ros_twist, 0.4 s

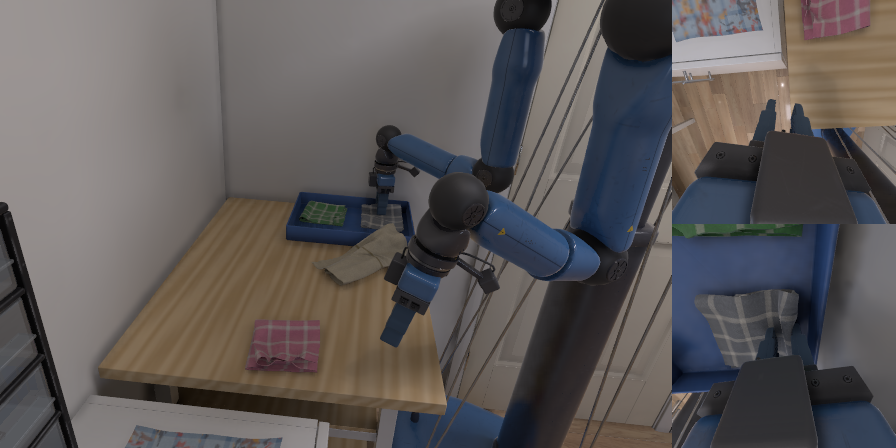R 300 -424 29, 0 -2 -100, 5 -100 2, 22. L 362 300 151, 26 0 -97, -33 -94 -8, 24. Base. Camera 480 828 583, -3 -90 -44, -100 0 6

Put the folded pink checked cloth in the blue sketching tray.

right_twist: {linear: {x: 0.000, y: -0.002, z: 0.009}, angular: {x: -0.01, y: 0.00, z: 0.00}}
right_gripper: {position: 0.022}
left_twist: {linear: {x: 0.000, y: 0.000, z: 0.000}, angular: {x: 0.00, y: 0.00, z: 0.00}}
left_gripper: {position: 0.024}
cmd_vel: {linear: {x: 0.000, y: 0.000}, angular: {z: 0.000}}
